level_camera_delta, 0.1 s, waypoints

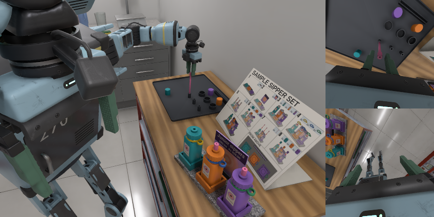R -113 200 193, 0 100 0, -48 0 -88, 110. L 143 493 1045, 1 100 -1, 51 -1 -86, 30. Base. Camera 658, -1 57 82, 100 2 0

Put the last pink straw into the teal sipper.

R500500500500500500500 L500507500499501501500 B500500500
